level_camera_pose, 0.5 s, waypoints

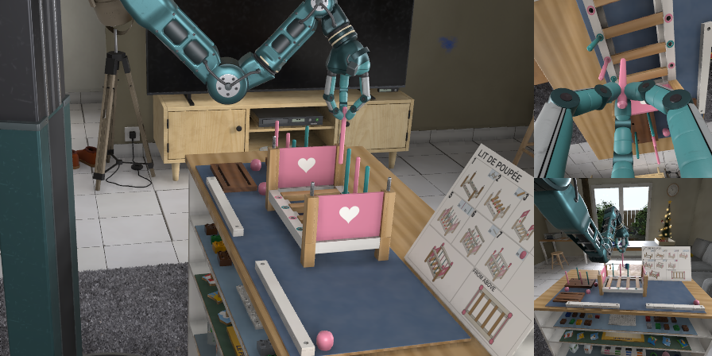R 192 499 1694, 1 100 -1, -87 1 50, 5, tips 0 -12 151, 9 5 151, -9 5 151. Base. Camera 795, 1 36 93, 100 -4 0
R548625673501600499413501550005t500500500i500500500m500500500 B500500500

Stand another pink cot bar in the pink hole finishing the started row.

R563643657502600499418502557000t500507496i491493494m509494494
